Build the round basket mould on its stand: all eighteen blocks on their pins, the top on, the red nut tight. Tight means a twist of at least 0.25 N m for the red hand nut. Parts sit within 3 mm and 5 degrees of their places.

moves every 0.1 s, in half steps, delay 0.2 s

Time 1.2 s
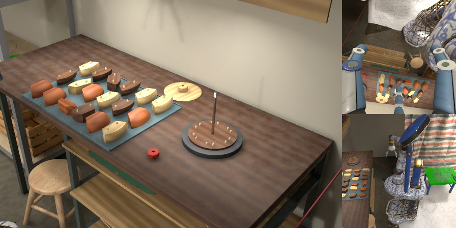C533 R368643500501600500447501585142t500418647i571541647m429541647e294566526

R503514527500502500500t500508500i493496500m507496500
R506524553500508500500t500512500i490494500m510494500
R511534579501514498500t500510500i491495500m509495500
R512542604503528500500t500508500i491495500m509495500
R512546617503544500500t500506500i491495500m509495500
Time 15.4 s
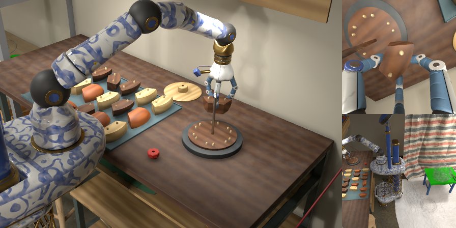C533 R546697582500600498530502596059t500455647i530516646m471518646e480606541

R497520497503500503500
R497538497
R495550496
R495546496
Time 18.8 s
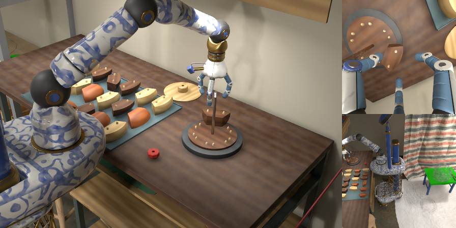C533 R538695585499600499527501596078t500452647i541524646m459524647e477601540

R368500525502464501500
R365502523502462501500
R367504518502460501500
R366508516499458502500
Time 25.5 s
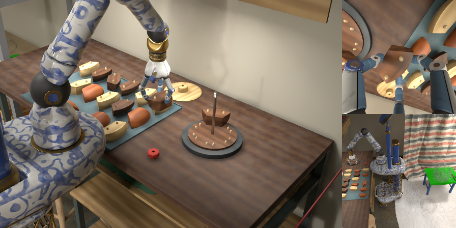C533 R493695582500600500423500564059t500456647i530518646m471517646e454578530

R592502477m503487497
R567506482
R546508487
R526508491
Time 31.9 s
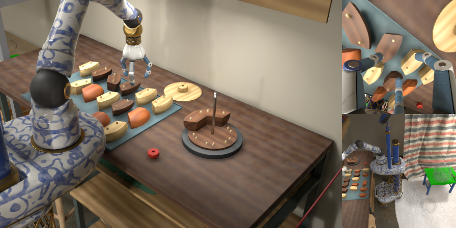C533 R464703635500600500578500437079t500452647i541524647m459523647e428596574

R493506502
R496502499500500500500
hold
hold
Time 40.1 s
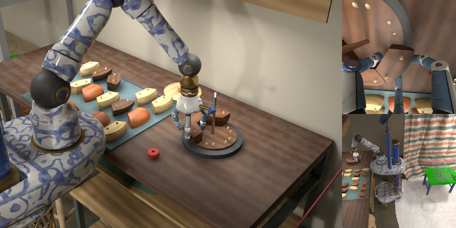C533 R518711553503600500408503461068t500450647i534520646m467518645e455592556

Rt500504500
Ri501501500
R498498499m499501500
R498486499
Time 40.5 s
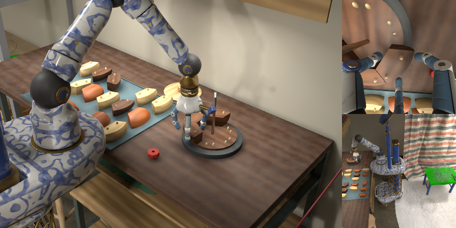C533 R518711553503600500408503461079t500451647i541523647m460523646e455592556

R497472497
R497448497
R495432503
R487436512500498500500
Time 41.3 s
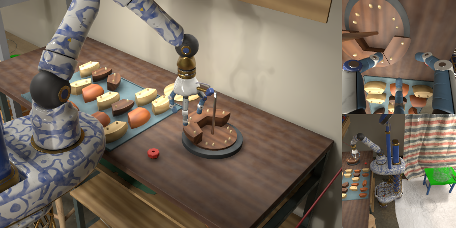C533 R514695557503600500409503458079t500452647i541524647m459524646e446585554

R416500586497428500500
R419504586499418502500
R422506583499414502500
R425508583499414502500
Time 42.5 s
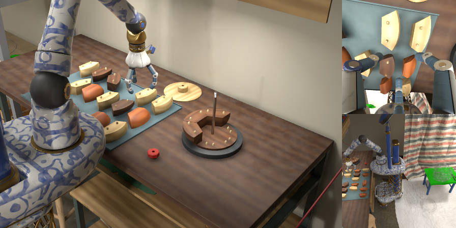C533 R470698611502600500550499414079t500452647i541524647m459524646e426583560

R441510594502414501500
R441510597500416503500
R440510599502422501500
R444512594502438501500
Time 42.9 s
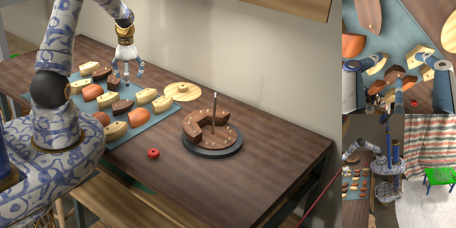C533 R458700631501600500591499459079t500452647i541524647m459524646e426589568

R451512582502458501500
R462514565502476501500
R472516544503490500500
R482514524503496500500
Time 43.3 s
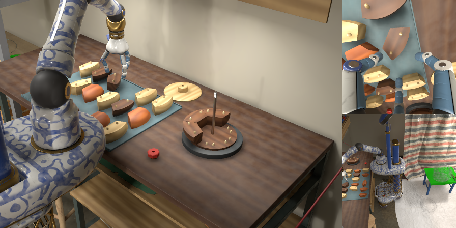C533 R447702650501600500600499499079t500452647i541524647m459524646e425600578

R491510511
R496506502
R497504500
hold
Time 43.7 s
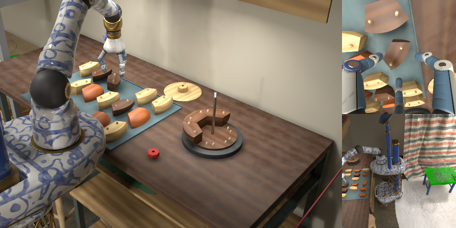C533 R444705655501600500600499502079t500452647i541524647m459524646e424606582

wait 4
R498500496
hold
hold
R498500496
hold
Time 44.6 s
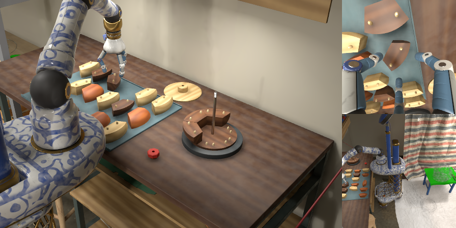C533 R444705655501600501600499502079t500452647i541524647m459524646e424606582

R498502496
R498512496
R498526496500502500500
R498538496
R500544497
R500540497
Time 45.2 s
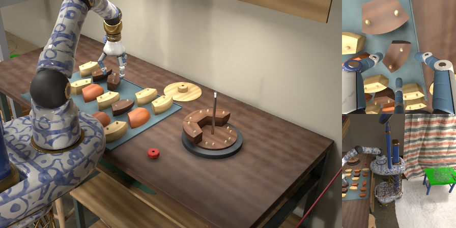C533 R444708655501600501600499501079t500452647i541524647m459524646e424607583

R498530499
R498516496
hold
hold
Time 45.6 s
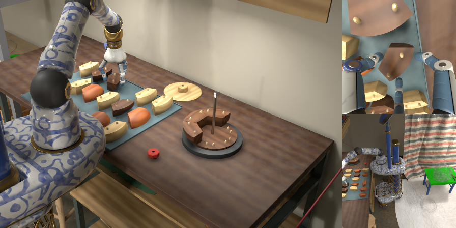C533 R444716655501600500600499501079t500452647i541524647m459524646e425612585

hold
Rt500503500i498499500m502499500
Rt500508500i493496500m504497500
Rt500505500i491495500
Rt500499500i496497500m504498500
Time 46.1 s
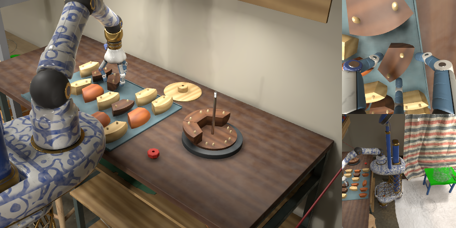C533 R444716655501600501600499501077t500453647i541524647m460523646e425612585

Rt500497500i501500500m504498500
Rm504498500
R497500497t500501500i499499500m501500500
Rt500508499i490495498m507496499
Rt500514497i483490495m514492496
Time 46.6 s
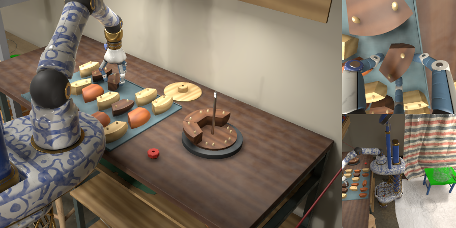C533 R444716655501600501600499501070t500455647i537521647m465520647e425612585

Rt500517496i480488493m519488493
Rt500517496i485489495m517488494
Ri490489496m513487495
R498496496t500516496i492489497
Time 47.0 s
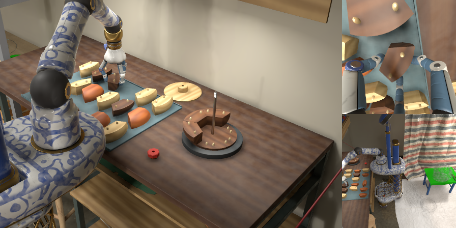C533 R444716655501600501600499501059t500457646i528519645m470520646e424612585

R498484496m511486496
R500470497
R500446497
R504426495i492489496m510486495
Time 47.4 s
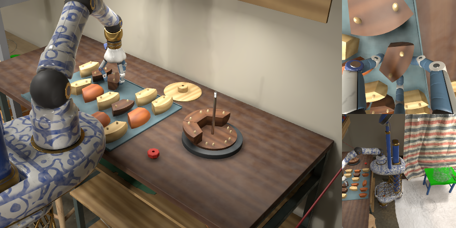C533 R444715655501600501600499501058t500456646i527518645m471520645e424611584

R516430488
R537448479i493488496m509485495
R567472463499498502500
R593484452500496500500
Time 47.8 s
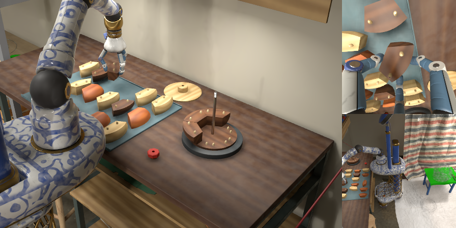C533 R446702655501600501600499501058t500456646i527517645m471519645e424604581

R612490442500494500500i494489497
R621492438500492500500
R621494436500492500500i495489497m508485495
R620494433500492500500
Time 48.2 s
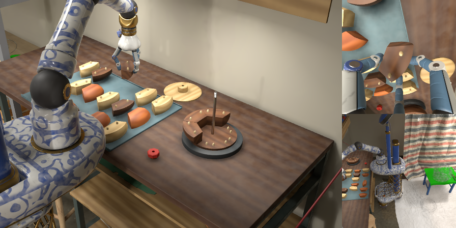C533 R464698646501600501600499504058t500455646i527517645m471518645e433599575

R619494431498490499500
R617494430498490499500t500519496i496490498m507485496
R617494427500490500500
R617492424500490500500
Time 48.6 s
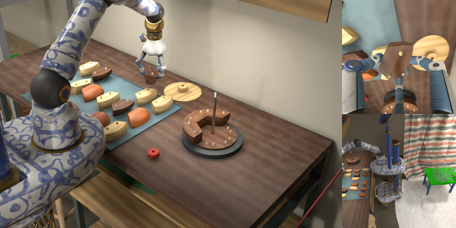C533 R489696632500600501599500510058t500454646i528516645m470517645e446598569

R614494422501492498500
R610494421501492498500i497489498
R608494417500490500500
R605496414498490499500
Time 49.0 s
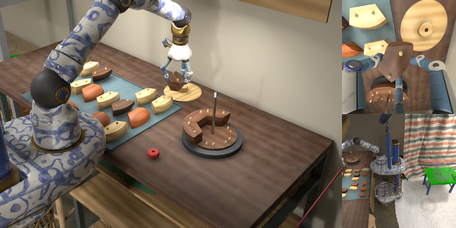C533 R513695617500600500599500517059t500454646i528516645m470517645e458600562

R604498413498490499500
R601498410501490498500i498488498m507486496
R598500407501492498500
R593500406500492500500
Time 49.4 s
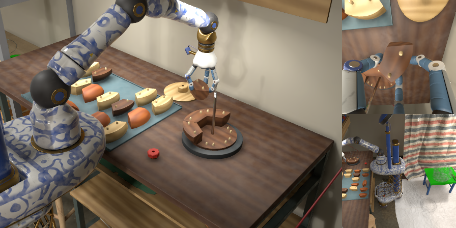C533 R536694600500600500597500524059t500454646i528516645m470517645e470605554

R581502408500494500500
R564504412500496500500
R539504425
R520506441
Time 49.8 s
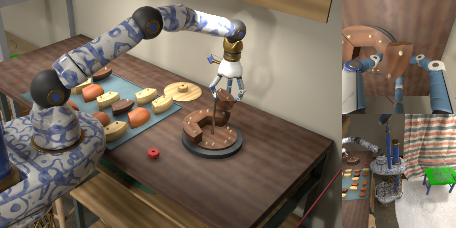C533 R556694581500600500595500530059t500454646i528515646m470517645e482614545

R506508460500500497500
R499508477
R495504488
R495502493
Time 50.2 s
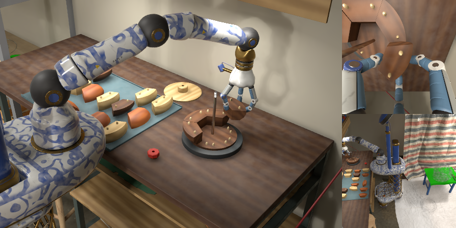C533 R563695569500600500595500531059t500454646i528515646m470517645e486616539

hold
hold
hold
hold
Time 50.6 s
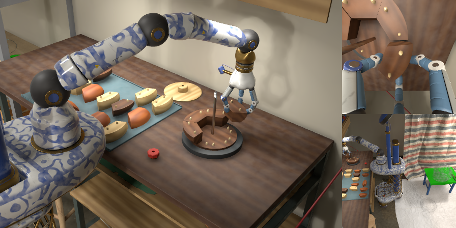C533 R563696568500600500595500531059t500454646i528515646m470517645e486615539

hold
R493500499
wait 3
R498512493503508503500
R499526489505516504500
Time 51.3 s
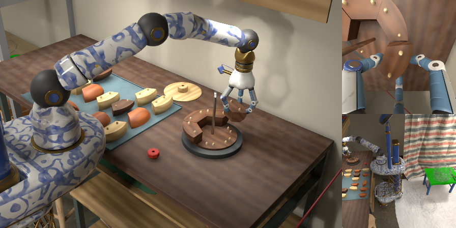C533 R562696568500600500595500531059t500454646i528515646m470517645e485615539

R498544487503514503500
R494552492
R491546495
R490532496
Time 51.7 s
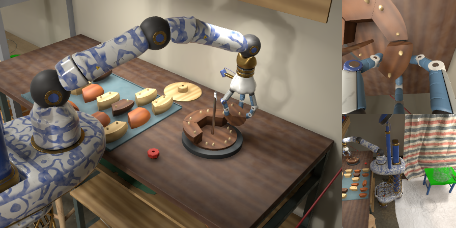C533 R563701567499600502597501523059t500454646i528515646m470517645e487618538

R491520495
R493516496
R497514497
R496510499
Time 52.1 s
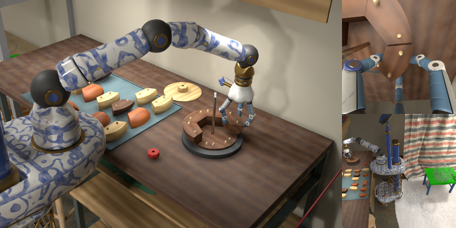C533 R562708566499600502597501523059t500454646i528515646m470517645e488620539

R494506498
hold
hold
Rt500515497i498492498m506490497
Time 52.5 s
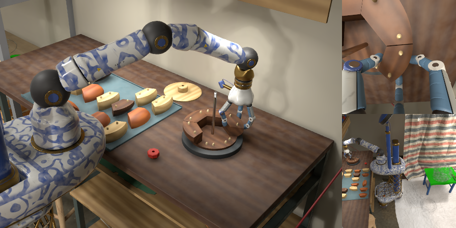C533 R562711566499600502597501523059t500454646i528515646m471517645e488621539

Rt500505499i499497499m502496499
Rt500499500i501500500m499500500
Rt500499500i501500500m499500500
Rt500499500i502501500m498500500
Rt500498500i503501500m498501500
Rt500495500i507503500m493503500
Ri511506501m489505501
Rt500499500m491504501
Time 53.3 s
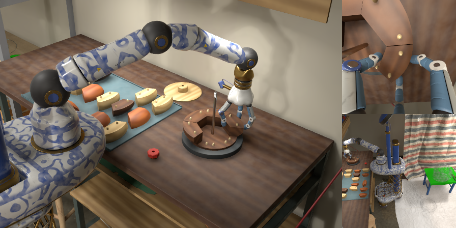C533 R562711566499600502597501523065t500451646i531517646m468519645e488621539

Rt500502501m495502501
Rt500504500
Rt500504500i501501500
R495496496
R495484496
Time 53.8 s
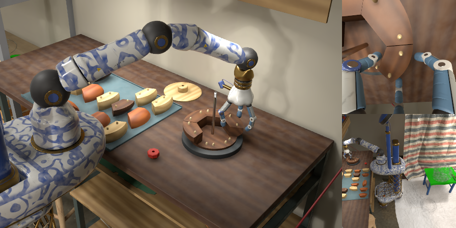C533 R562711566499600502597501523080t500450647i541523647m459523647e488621539

R497470497
R496448499
R495430503
R491436519
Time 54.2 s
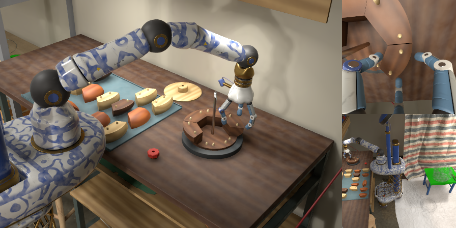C533 R562708566499600502597501523079t500452647i541523647m459523647e488619538

R485454538500502500500
R469478563500504500500
R450492584500508500500
R425498594500512500500
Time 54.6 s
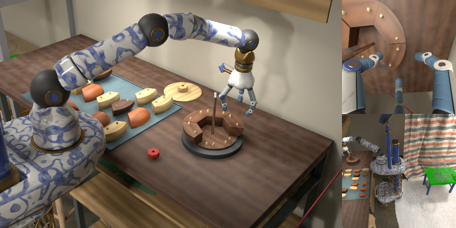C533 R561695571499600502597501522079t500452647i541523647m459523647e485615540

R410500594500518500500
R399500590500522500500
R399500587500524500500
R398502586500526500500
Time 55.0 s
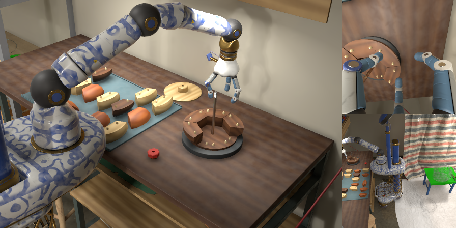C533 R548694590499600502599500514079t500452647i541523647m459523647e477610549

R395504583499528502500
R393506582499528502500
R392508581500528500500
R390508579500528500500
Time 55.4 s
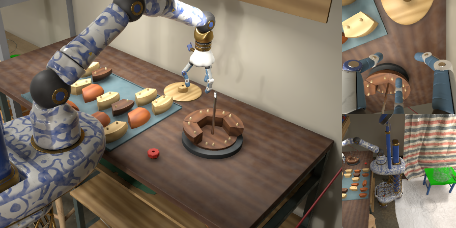C533 R531694606500600502600500498079t500452647i541523647m459523647e465603559

R389510575500526500500
R386510573500526500500
R384510571500528500500
R384508568500528500500
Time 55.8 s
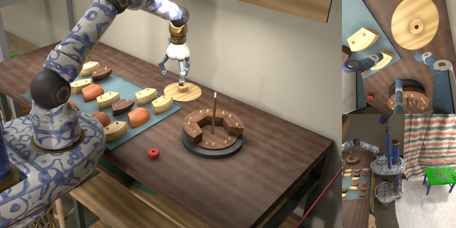C533 R508696624500600501597500477079t500452647i541523647m459523647e453601567

R384510566500528500500
R379510564500528500500
R378510563500528500500
R379510562500526500500
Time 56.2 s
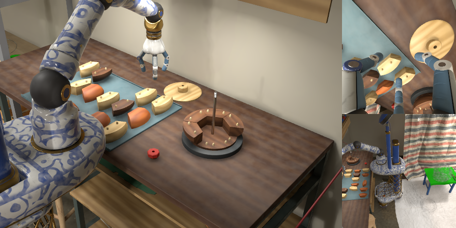C533 R482698641501600501590500456079t500452647i541523647m459523647e440602575

R378510560500526500500
R376510559500524500500
R380510554500520500500
R390510550500514500500
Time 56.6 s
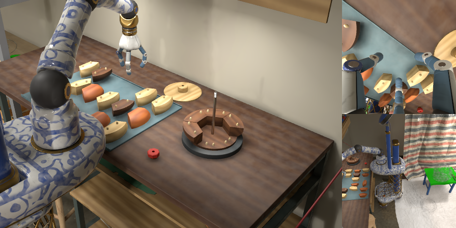C533 R457700655501600501580500440079t500452647i541523647m459523647e426607582

R404510543503510500500
R425514530503506500500
R446516519
R468514509
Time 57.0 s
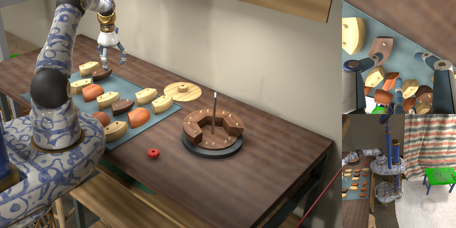C533 R435702666501600500572499431079t500452647i541523647m459523647e416616587

R482510503
R491506498
hold
R498500496500500500500
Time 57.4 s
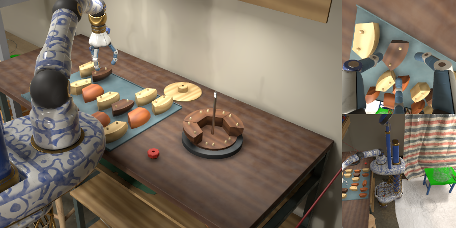C533 R427705670501600501572500430079t500452647i541523647m459523647e412621589

hold
hold
hold
hold
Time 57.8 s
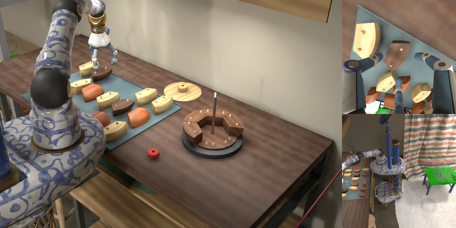C533 R426705670501600501572500430079t500452647i541523647m459523647e412622590

R500500494
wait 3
R498514493
R499528492
R500540494
R500544494500502500500
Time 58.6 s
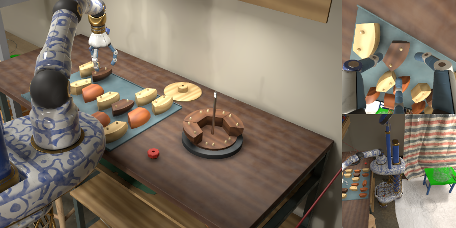C533 R426706670501600501572500430079t500452647i541523647m459523647e412622590

R500540494
R498528493
R498516493
hold
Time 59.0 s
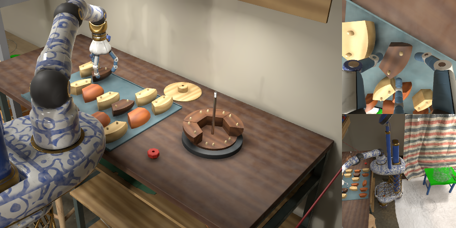C533 R427714670501600500571499430079t500452647i541523647m459523647e413626591

hold
R498500496
hold
hold
